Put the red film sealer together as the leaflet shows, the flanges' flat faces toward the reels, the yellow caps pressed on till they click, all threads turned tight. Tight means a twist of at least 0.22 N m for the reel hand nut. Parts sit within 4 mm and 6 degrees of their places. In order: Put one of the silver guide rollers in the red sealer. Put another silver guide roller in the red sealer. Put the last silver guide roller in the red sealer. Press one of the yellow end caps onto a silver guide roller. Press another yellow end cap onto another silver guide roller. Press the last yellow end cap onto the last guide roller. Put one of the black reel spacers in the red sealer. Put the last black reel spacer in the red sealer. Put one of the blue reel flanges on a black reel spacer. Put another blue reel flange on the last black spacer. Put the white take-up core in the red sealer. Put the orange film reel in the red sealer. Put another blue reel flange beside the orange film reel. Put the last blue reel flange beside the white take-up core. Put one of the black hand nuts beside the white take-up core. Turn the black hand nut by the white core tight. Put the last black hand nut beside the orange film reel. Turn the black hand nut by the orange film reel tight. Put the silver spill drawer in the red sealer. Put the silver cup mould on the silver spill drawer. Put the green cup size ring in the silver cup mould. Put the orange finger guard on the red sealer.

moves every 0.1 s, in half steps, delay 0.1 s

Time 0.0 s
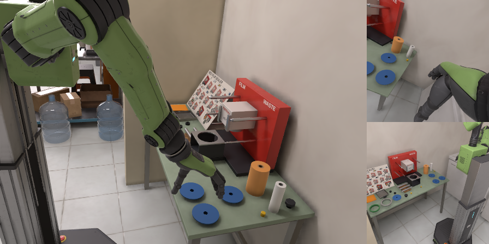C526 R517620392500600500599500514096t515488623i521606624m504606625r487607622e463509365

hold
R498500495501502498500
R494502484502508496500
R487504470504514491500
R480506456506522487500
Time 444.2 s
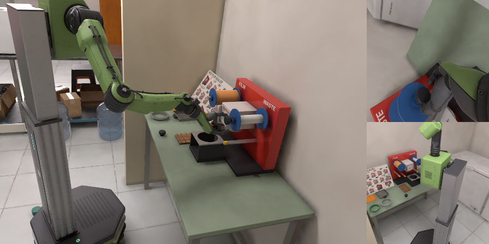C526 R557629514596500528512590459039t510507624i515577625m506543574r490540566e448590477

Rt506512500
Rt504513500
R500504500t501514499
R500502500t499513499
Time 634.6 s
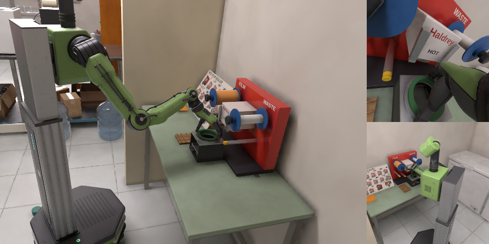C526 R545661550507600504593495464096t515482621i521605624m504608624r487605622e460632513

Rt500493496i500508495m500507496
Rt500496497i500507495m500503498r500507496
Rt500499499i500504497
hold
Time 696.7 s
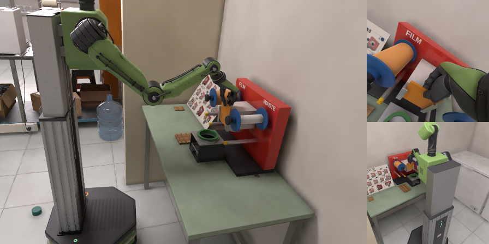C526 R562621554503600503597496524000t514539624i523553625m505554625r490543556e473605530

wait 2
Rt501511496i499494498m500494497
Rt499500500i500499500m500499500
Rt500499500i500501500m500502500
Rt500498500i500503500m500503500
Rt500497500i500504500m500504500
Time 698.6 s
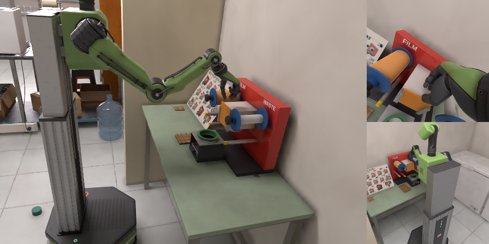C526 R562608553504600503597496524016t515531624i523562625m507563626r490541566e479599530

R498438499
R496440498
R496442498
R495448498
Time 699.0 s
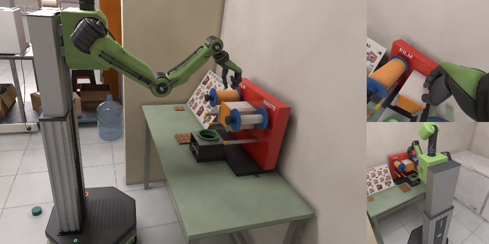C526 R562595553504600503597496524016t515531624i523562625m507563626r490541566e483592531

R495456498
R496468498500500500500
R498486499
hold
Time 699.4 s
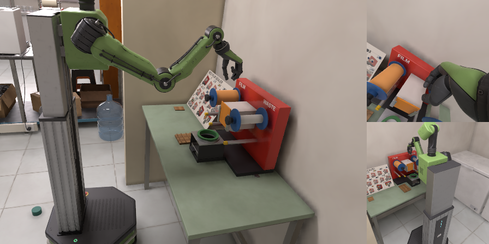C526 R561586552504600503597496523016t515531624i523562625m507563626r490541566e485589532

hold
hold
hold
hold
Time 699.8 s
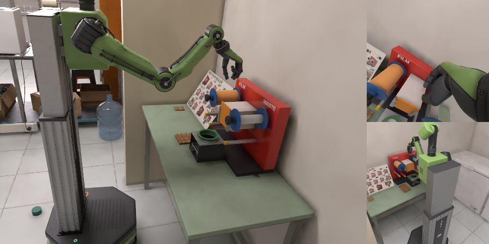C526 R561586552504600503597496523016t515531624i523562625m507563626r490541566e485589532

hold
hold
hold
hold
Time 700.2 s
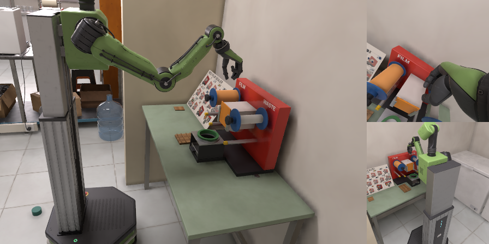C526 R561586552504600503597496523016t515531624i523562625m507563626r490541566e485589532

done
